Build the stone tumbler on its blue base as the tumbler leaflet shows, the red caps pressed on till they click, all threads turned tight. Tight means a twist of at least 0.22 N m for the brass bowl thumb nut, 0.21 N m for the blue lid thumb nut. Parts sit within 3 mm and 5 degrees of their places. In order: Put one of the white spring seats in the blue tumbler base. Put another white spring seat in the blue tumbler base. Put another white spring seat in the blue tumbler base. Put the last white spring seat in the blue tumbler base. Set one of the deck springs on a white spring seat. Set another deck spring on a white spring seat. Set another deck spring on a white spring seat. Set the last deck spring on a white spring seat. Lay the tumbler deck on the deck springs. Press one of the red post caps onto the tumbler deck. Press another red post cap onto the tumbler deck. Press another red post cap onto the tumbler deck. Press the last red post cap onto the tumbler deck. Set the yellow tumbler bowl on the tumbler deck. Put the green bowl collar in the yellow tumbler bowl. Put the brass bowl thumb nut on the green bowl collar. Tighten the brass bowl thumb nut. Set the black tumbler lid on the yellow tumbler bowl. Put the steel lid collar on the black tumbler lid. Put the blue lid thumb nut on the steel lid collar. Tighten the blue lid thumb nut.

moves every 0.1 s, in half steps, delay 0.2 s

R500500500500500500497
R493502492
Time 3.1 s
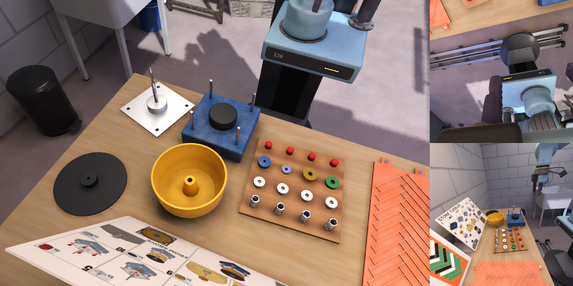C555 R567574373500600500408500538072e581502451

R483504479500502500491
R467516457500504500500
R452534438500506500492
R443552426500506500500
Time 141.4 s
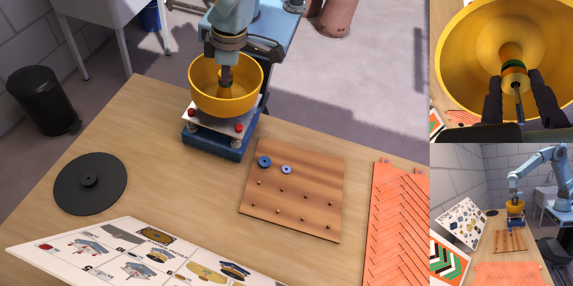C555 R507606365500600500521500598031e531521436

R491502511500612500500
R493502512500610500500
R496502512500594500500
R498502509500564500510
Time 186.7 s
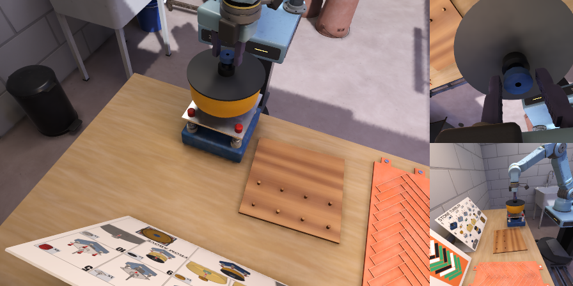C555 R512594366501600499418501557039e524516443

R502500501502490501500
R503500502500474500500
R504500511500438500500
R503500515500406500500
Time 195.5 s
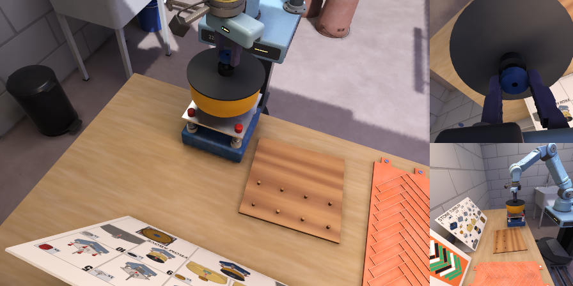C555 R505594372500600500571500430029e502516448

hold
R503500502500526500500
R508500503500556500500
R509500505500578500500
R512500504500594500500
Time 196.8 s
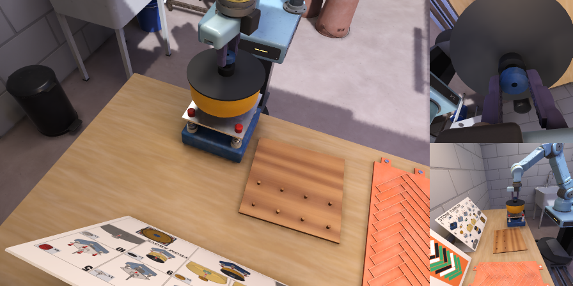C555 R511594372500600500433500425029e514514448

R502500484500608500500
R499500484500608500500
R495500486500608500500
R493500487500612500500
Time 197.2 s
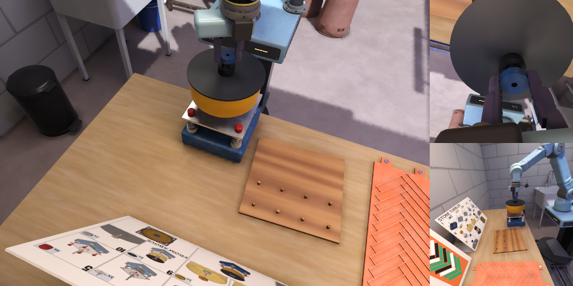C555 R512595369500600500400500498029e519515445

R490500487500612500500
R487500490500610500500
R486500492500612500500e528508486
R485500496500612500500
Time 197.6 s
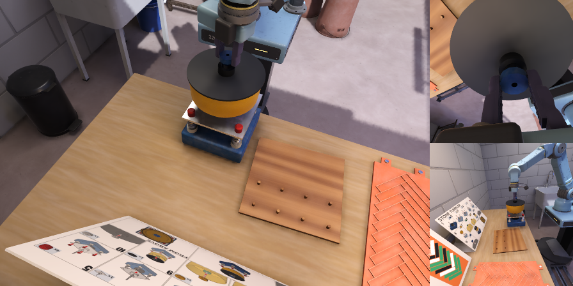C555 R511595366500600500431500572029e524517442

R486500499500612500500
R483500502500612500500
R485500506500614500500
R487500507500614500500
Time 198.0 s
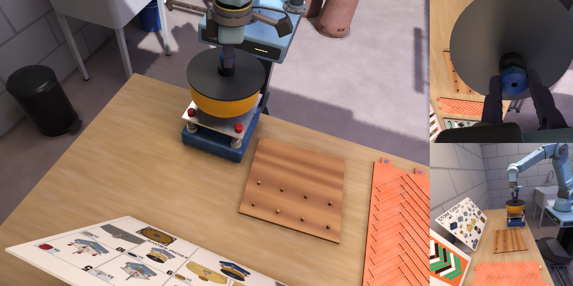C555 R508595365500600500508500600029e530518440

R489500511500614500500
R490500513500612500500
R495500514500606500500
R497500510500580500500
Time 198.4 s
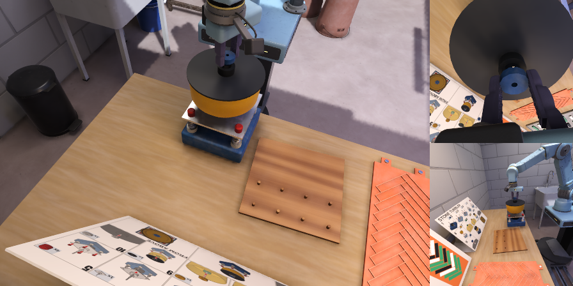C555 R505595367500600500581500559029e535519439

R499500507500550500510
R499500504500522500500
hold
hold
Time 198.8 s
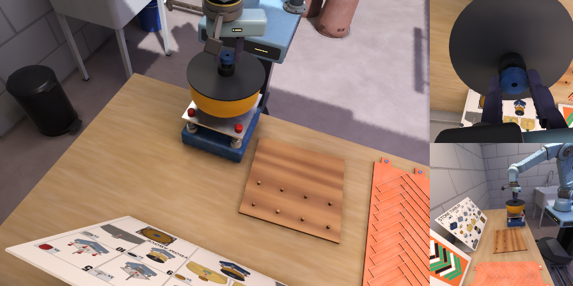C555 R505595369500600500600500502030e540520439

hold
hold
R497500498500488500500
R494500495500470500500
R496500489500436500500
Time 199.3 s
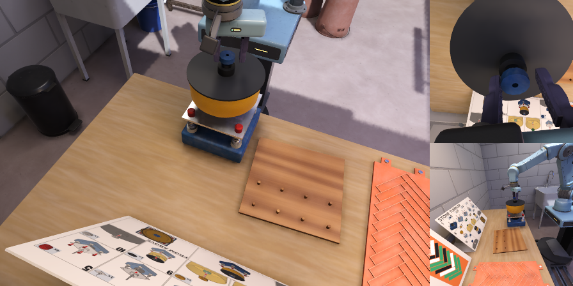C555 R505595369500600500600500499039e541520439

R501500486500404500500
R508500483500388500500
R511500486500386500500
R514500488500384500500
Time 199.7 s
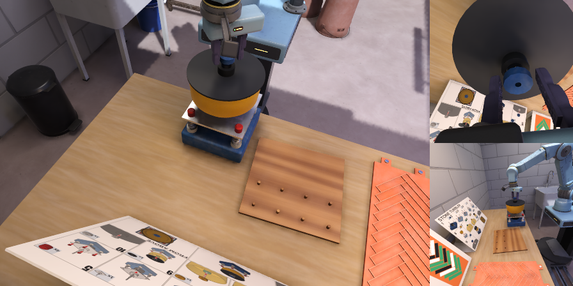C555 R504595367500600500590500544039e536519439

R515500491500386500500
R518500493500386500500
R518500499500386500500
R519500505500386500500
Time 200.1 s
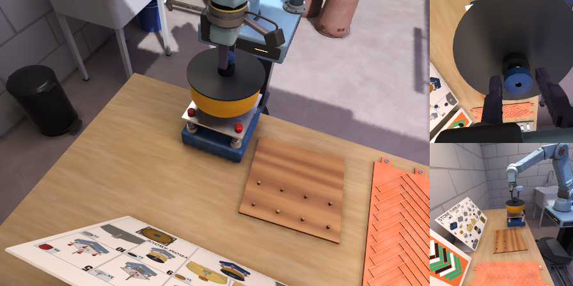C555 R507595364500600500525500597039e530519439

R517500508500388500500
R515500509500386500500
R513500513500386500500
R511500516500388500500
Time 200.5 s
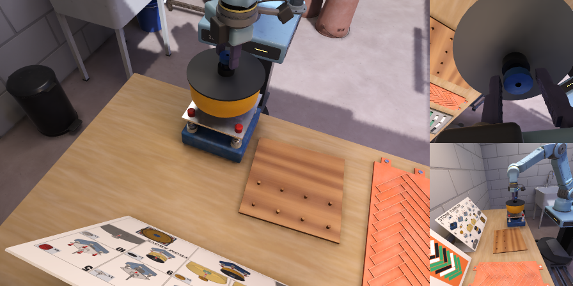C555 R511595365500600500442500581039e525517441

R505498516500392500500
R501500518500390500500
R498500519500392500500
R495500516500394500500
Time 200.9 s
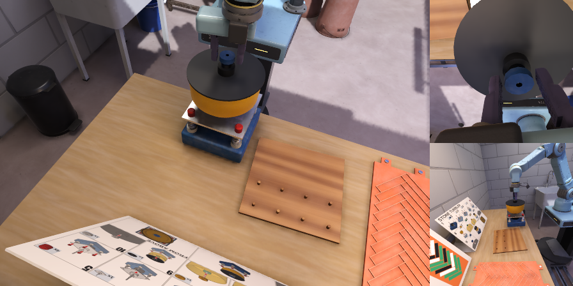C555 R513595368500600500400500510039e520515444

R492500514500394500500
R490500513500396500500
R486500512500396500500
R484500508500396500500
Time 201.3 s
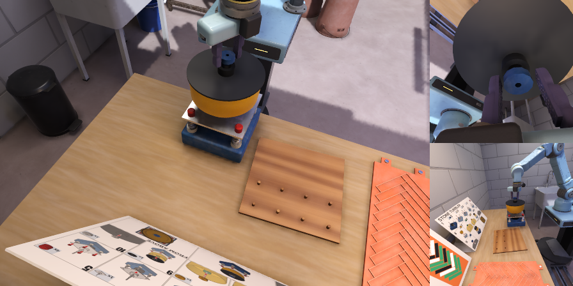C555 R512595372500600500424500435039e515514447

R484500505500396500500
R483500502500394500500
R484500498500396500500
R485500493500400500500
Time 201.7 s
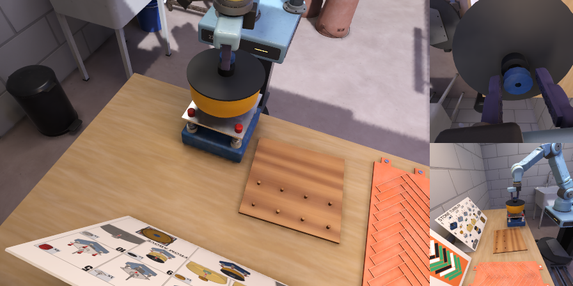C555 R509595373500600500493500400039e509514449

R488500493500418500500
R492500494501440498496
R499500494501468498500
R504500495500492500462
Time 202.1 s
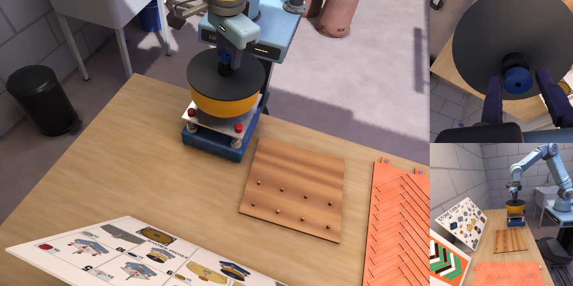C555 R505595373500600500561500420039e503515449

hold
hold
hold
hold
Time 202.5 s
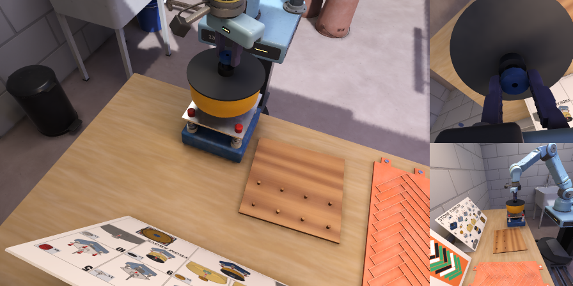C555 R506595372500600500571500430029e502516448

hold
R502500501500526500500
R505500504500554500500
R509500505500578500500
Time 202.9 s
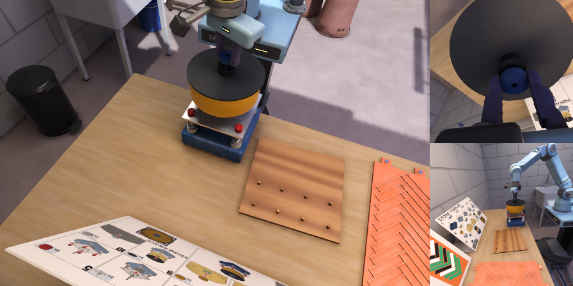C555 R506595372500600500570500428029e502516448

R512500504500594500500
R512500501500600500500
R513500500500602500500
R512500497500604500500
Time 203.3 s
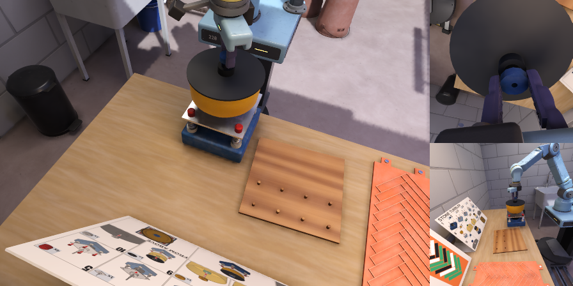C555 R508595372500600500515500401029e507515449

R512500494500604500500
R510500493500602500500
R510500490500604500500
R507500488500606500500
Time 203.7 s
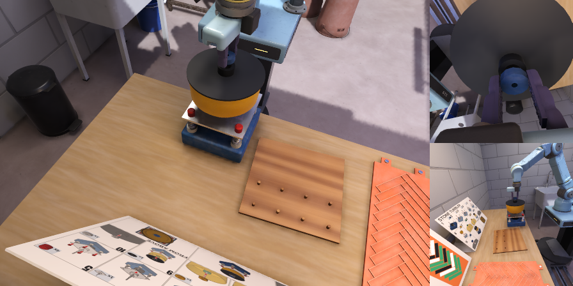C555 R510595372500600500440500420029e513514448

R505500486500606500500
R503500487500608500500
R500502487500606500500
R495502486500610500500
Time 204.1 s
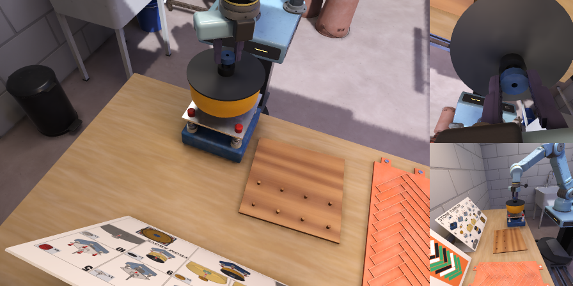C555 R512595369500600500401500487029e518515446

R494502488500610500500
R491502488500612500500
R490502490500612500500
R488502493500612500500
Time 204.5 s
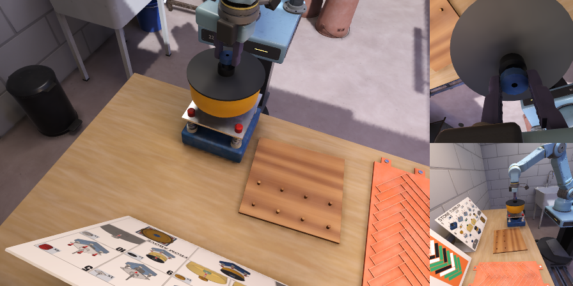C555 R511595366500600500423500564029e523516443

R485502496500612500500
R486502499500614500500
R486502502500614500500
R486502505500614500500
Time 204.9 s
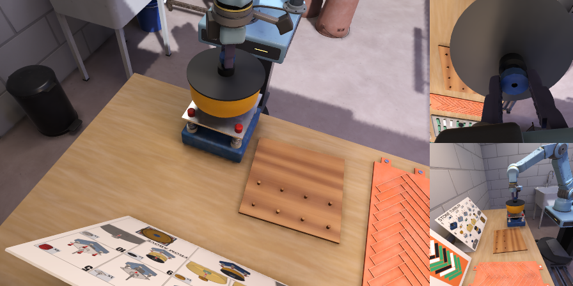C555 R508595365500600500498500600029e528518440

R490502507500612500500
R490502510500612500500e535506494
R491502511500610500500
R496502512500608500500
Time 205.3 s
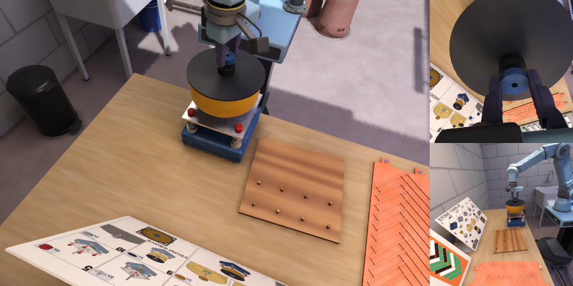C555 R506595366500600500574500567029e533519439

R497502510500580500500
R498502506500550500510
R499502502500524500500
R500500500
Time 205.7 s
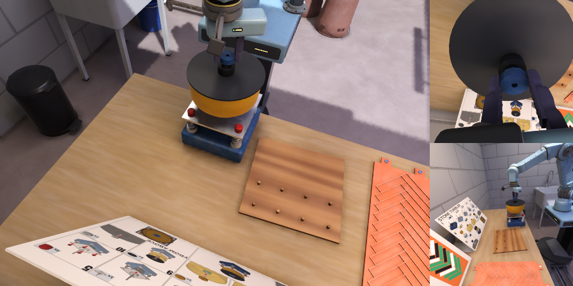C555 R505595369500600500600500506029e540520439

hold
R500498500500496500500
R497500498500486500500
R494500495500470500500
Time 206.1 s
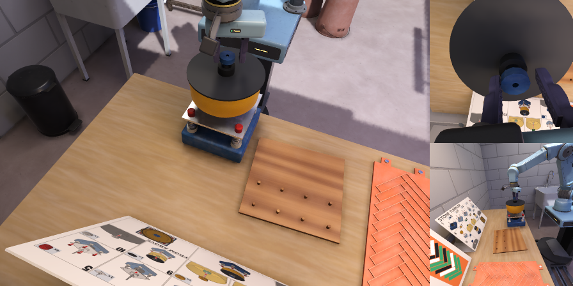C555 R505595369500600500600500499039e541520439

R495500491500436500500
R501500486500406500500
R507500485500394500500
R511500486500394500500
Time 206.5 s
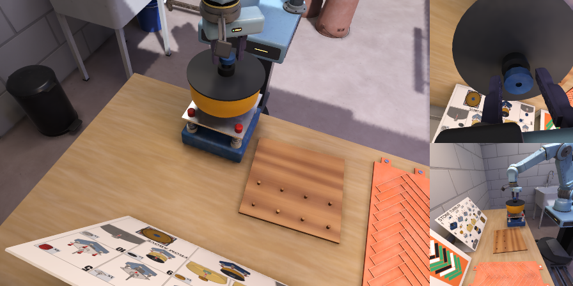C555 R504595367500600500594500534039e538520438

R513500490500396500500
R515500491500392500500
R516500492500394500500
R518500496500392500500
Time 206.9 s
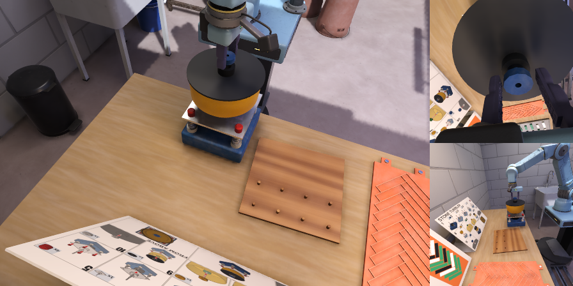C555 R506595365500600500541500591039e532519439

R519500502500392500500
R518500506500394500500
R514500508500394500500
R511500511500392500500
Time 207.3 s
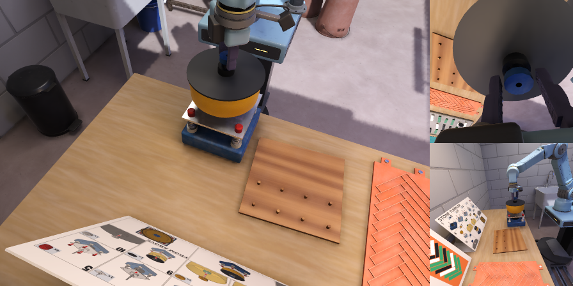C555 R510595364500600500461500592039e527518440

R510500513500394500500
R509498515500394500500
R505500516500394500500
R501500518500392500500
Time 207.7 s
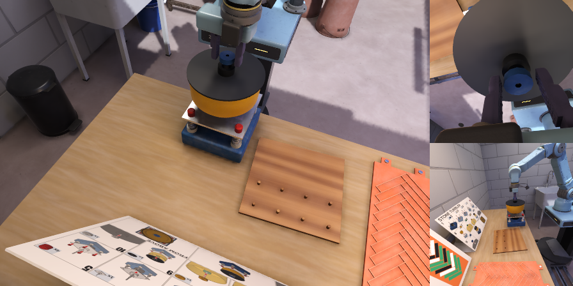C555 R512595367500600500406500535039e523516443

R497500518500394500500
R495500516500398500500
R494500511500420500500
R494500505500448500496
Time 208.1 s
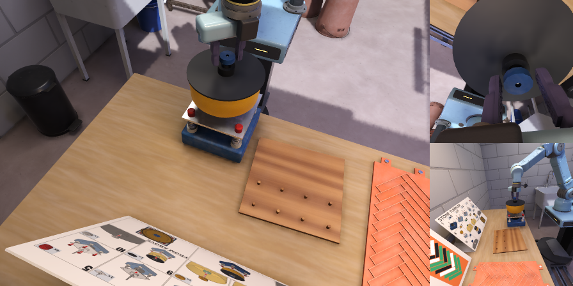C555 R512595371500600500410500456039e518514446

R494500501500474500500
R497500498500492500461
hold
hold
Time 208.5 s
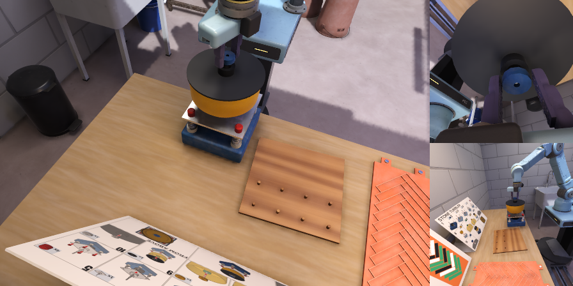C555 R511595372500600500430500429033e514514448

hold
hold
hold
R501500498500524500500
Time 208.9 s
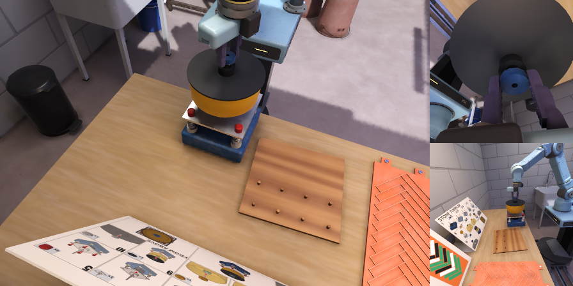C555 R511595371500600500430500429029e514514447

R502500494500550500500
R505500491500574500500
R503500490500592500500
R503500487500600500500
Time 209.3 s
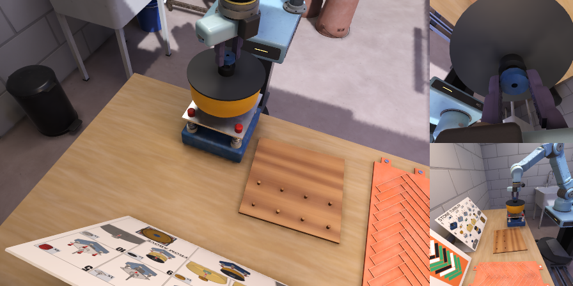C555 R511595371500600500414500449029e516514447

R500500487500604500500
R497500488500602500500
R494500488500600500500
R491500488500602500500
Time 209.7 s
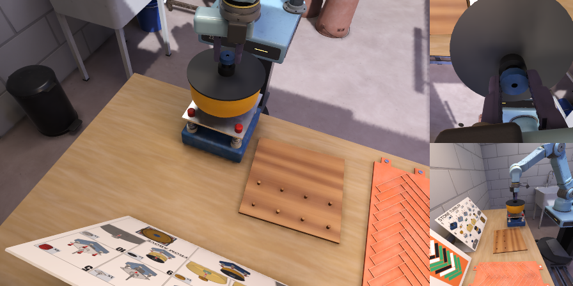C555 R512595368500600500402500522029e520515444

R490500490500602500500
R489500491500604500500
R486500495500604500500
R487500497500600500500
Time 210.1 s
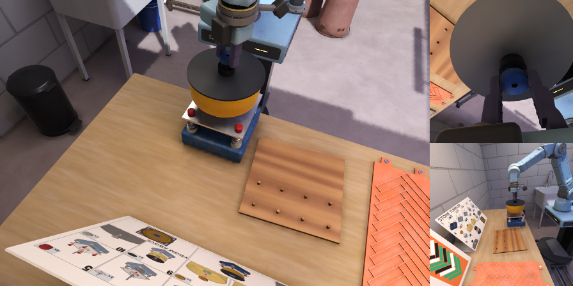C555 R510595366500600500446500584029e525517442

R487500500500600500500
R486500502500602500500
R488500503500602500500
R489500504500588500500
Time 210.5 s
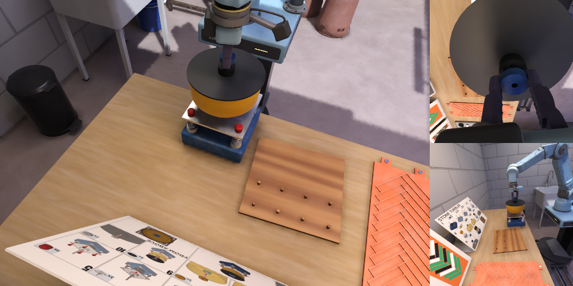C555 R507595365500600500520500598029e529518440

R491500505500576500500
R494500505500566500500
R495500506500558500500
R496500505500552500500
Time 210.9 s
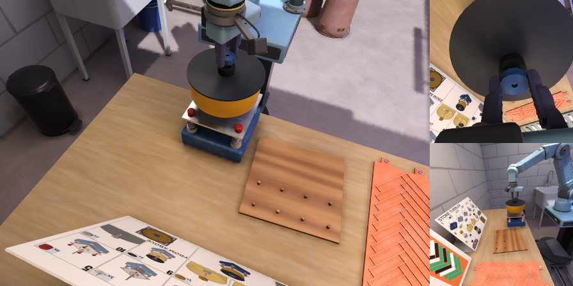C555 R506595366500600500574500567029e533519439

R496500505500546500500
R498500503500528500500
hold
hold
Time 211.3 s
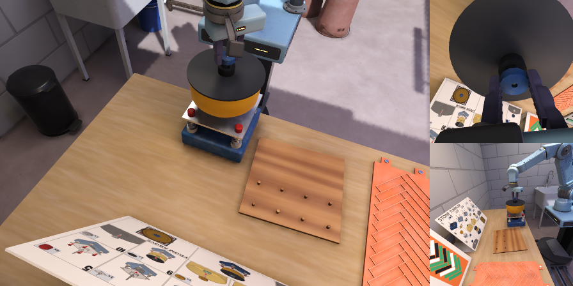C555 R505595368500600500593500537029e536519439

R498500499500502500510
R498500499500502500508
hold
hold
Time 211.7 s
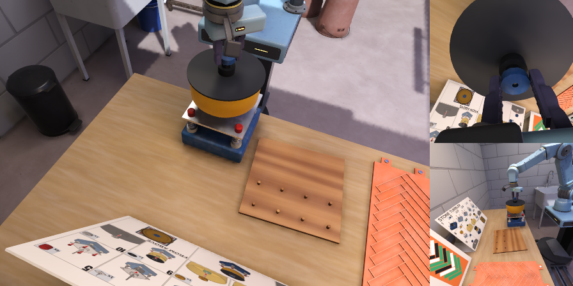C555 R505595367500600500594500535036e536519439

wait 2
R497488500
R496474499
R496454499
R498440499
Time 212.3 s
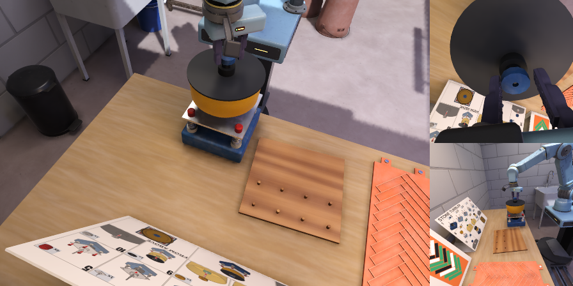C555 R505594367500600500594500535037e536519439

R500432500
R500436500
R500448500
R500464500
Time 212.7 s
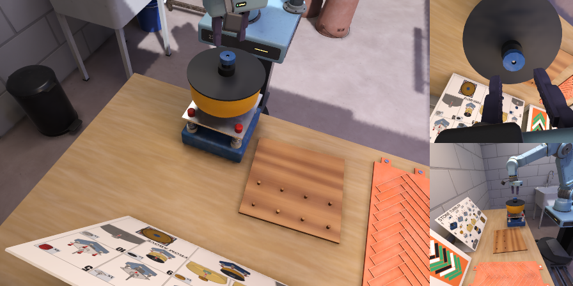C555 R504582367500600500594500535037e535517442

R500482500
R500494500
hold
hold
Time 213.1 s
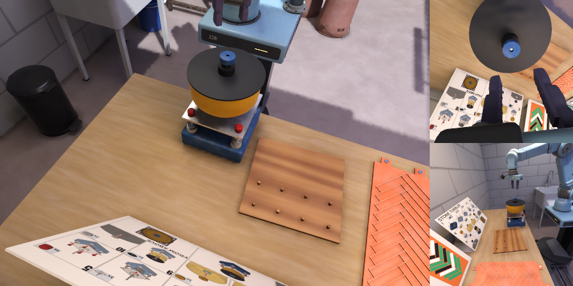C555 R504573367500600500594500535037e534516443

hold
hold
hold
hold
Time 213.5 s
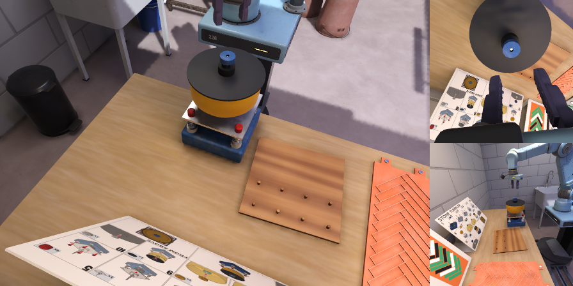C555 R504573367500600500594500535037e534516443

hold
hold
hold
hold
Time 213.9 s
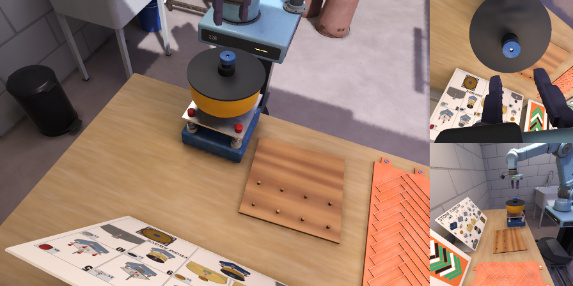C555 R504573367500600500594500535037e534516443

done
